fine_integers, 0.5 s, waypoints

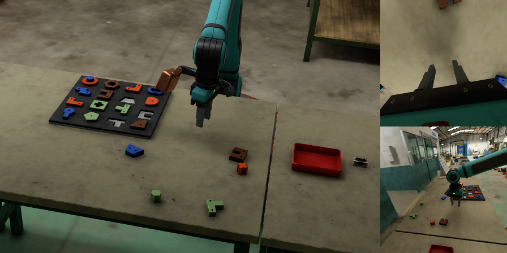R 709 -73 67, -1 -1 -100, 93 -37 0, 42. Camera 2238 -70 1040, -84 -2 -55, -7 100 6
70892,-7345,6745,26016,17565,-159,4200

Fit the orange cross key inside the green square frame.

86481,4630,6212,27631,15032,-66,4200
